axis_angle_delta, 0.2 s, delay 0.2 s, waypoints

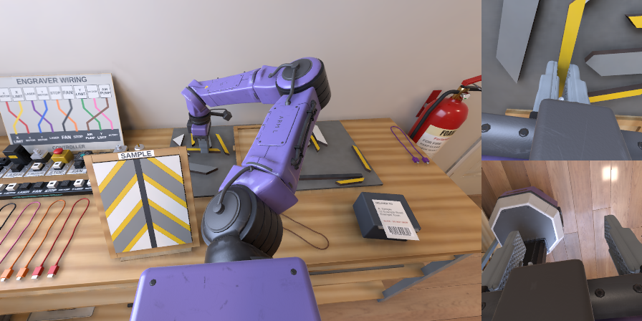R 376 -312 146, 0 0 -100, 0 -100 0, 94. L -33 684 62, 0 0 -100, 10 100 0, 12. Base. Head 86 45. Camera 55 82 592, 5 71 -71, 100 -7 0

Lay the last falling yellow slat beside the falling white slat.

right position: 0.0 0.0 0.0; rotation: 0.69 0.72 -0.04 0.1
left position: 12.0 0.2 1.0; rotation: -0.03 -0.02 -1.00 17.0; gripper: 0.9
base: -0.1 0.0 0.0
